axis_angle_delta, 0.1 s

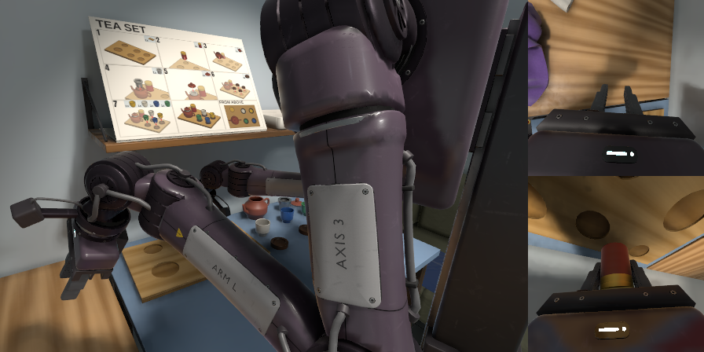R 605 -18 87, 55 15 -82, -26 97 0, 50. L 414 347 190, 45 24 -86, 87 -34 36, 30. Base. Camera -45 486 502, 55 -78 -31, -81 -59 5

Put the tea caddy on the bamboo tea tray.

right position: 2.1 4.1 -0.7; rotation: -0.02 0.03 1.00 2.5; gripper: 4.3
left position: 0.0 0.0 0.0
base: 0.0 0.0 0.0
